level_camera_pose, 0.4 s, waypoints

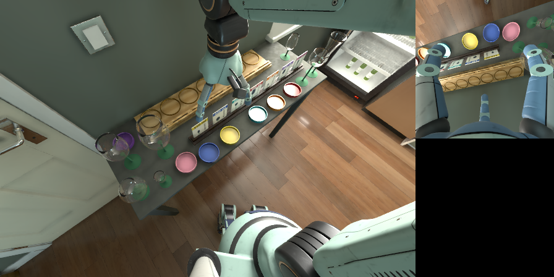R 29 371 297, 0 100 0, -99 0 14, 142, tips 0 -82 147, 71 41 147, -71 41 147. Base. Head 8 65. Camera 714, 0 91 42, 100 0 0
R507593324500600500401500514142t500500500i500500500m500500500 B500500500 E500500

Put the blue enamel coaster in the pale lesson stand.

B525489572
